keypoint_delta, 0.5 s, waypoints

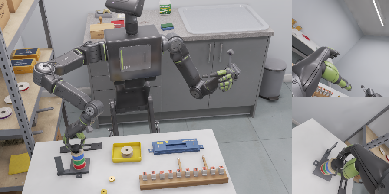R -342 1040 1093, 0 100 0, -100 0 -8, 27, tips 15 26 124, 25 69 125, 6 68 125, -9 40 58, -21 40 53. L 275 795 1252, -90 -9 -42, -43 29 85, 96, tips 15 12 123, 21 -106 124, 4 -106 125, -13 -107 122, -28 -104 102. Base. Camera 2023, -2 58 82, 100 3 0

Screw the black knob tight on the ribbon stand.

R500499501468501468527500530t505537484i497480493m500483493r500501498l500502498 L500501501499500499499499499 B500499500
